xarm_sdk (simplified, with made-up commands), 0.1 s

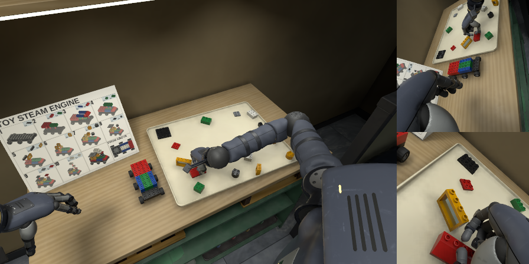R 477 -335 23, 4 -3 -100, 80 -59 5, 2, tips 18 34 106, 18 60 108, 6 43 74, -10 40 66, -21 39 60. L 614 131 254, 0 0 -100, 8 100 0, 96, tips 15 12 123, 21 -106 124, 4 -106 125, -13 -107 122, -28 -104 102. Base. Camera 216 192 818, 32 -63 -71, -89 -46 2
right.set_servo_cartesian([477.5, -335.0, 23.1, 177.1, 0.1, 53.6])
right.set_gripper_position(20)
right.move_thumb(17.8, 34.3, 106.0)
right.move_index(18.4, 59.8, 108.1)
right.move_middle(6.2, 43.4, 74.3)
right.move_ring(-10.0, 39.9, 66.2)
right.move_little(-21.0, 38.7, 59.8)
left.set_servo_cartesian([614.1, 131.0, 254.2, -179.8, -0.1, 175.3])
left.set_gripper_position(850)
left.move_thumb(15.1, 12.0, 123.1)
left.move_index(21.1, -105.7, 124.2)
left.move_middle(4.0, -106.2, 125.3)
left.move_ring(-12.5, -106.9, 121.5)
left.move_little(-28.1, -104.4, 102.2)
base.move(0.0, 0.0, 0.0)

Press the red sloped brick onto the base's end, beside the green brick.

right.set_servo_cartesian([477.6, -334.9, 21.8, 177.1, 0.0, 53.6])
right.set_gripper_position(18)
right.move_thumb(17.8, 34.4, 106.0)
right.move_index(18.4, 59.4, 108.0)
right.move_middle(6.2, 43.4, 74.4)
right.move_ring(-10.0, 39.8, 66.2)
right.move_little(-21.1, 39.2, 59.4)
left.set_servo_cartesian([614.1, 131.1, 254.0, -179.8, -0.1, 175.3])
base.move(0.1, 0.0, 0.0)
